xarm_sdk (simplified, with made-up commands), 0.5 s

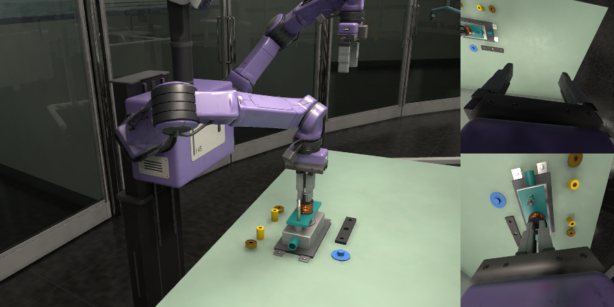R 473 -107 121, 0 0 -100, -100 -4 0, 11. L 475 242 393, 0 0 -100, 0 100 0, 94. Base. Camera 793 -1079 609, -45 82 -35, 88 47 -3
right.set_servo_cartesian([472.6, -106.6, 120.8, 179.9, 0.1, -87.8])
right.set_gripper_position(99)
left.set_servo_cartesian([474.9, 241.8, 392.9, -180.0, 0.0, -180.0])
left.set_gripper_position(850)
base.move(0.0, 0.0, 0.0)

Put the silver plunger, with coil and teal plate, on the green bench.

right.set_servo_cartesian([472.2, -107.0, 153.8, 179.9, 0.1, -87.7])
right.set_gripper_position(0)
left.set_servo_cartesian([475.0, 241.7, 392.9, -180.0, 0.0, -180.0])
